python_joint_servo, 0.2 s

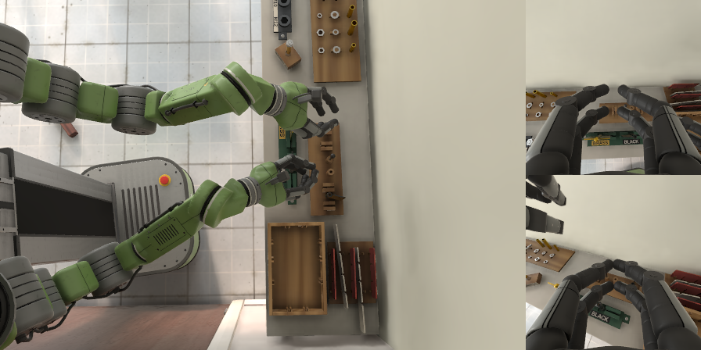R joints -21 -14 42 95 14 -76 119, 613 -24 220, 83 20 -52, 23 -97 -1, 0, tips 19 -7 147, 18 7 147, -18 8 146, -18 -7 146. L joints -12 11 35 92 34 -110 127, 665 81 284, 72 -13 -68, -17 -98 0, 11, tips 18 13 146, 18 -14 147, -18 -14 146, -18 14 146. Torso joints 747. Camera 495 -158 1261, 2 14 -99, 99 -14 0
right.servo_j([-0.365, -0.252, 0.736, 1.655, 0.252, -1.321, 2.069])
right.gripper.move(0.000)
right.move_thumb(0.019, -0.007, 0.147)
right.move_index(0.018, 0.007, 0.147)
right.move_middle(-0.018, 0.008, 0.146)
right.move_ring(-0.018, -0.007, 0.146)
left.servo_j([-0.208, 0.190, 0.608, 1.598, 0.593, -1.915, 2.209])
left.gripper.move(0.011)
left.move_thumb(0.018, 0.013, 0.146)
left.move_index(0.018, -0.014, 0.147)
left.move_middle(-0.018, -0.014, 0.146)
left.move_ring(-0.018, 0.014, 0.146)
torso.move(0.747)

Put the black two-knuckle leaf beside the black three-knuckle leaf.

right.servo_j([-0.257, -0.277, 0.781, 1.663, 0.374, -1.414, 2.017])
right.move_thumb(0.019, -0.001, 0.145)
right.move_index(0.018, 0.000, 0.144)
right.move_middle(-0.018, 0.003, 0.144)
right.move_ring(-0.018, -0.003, 0.145)
left.servo_j([-0.275, 0.200, 0.531, 1.558, 0.505, -1.756, 2.145])
left.move_thumb(0.018, 0.014, 0.146)
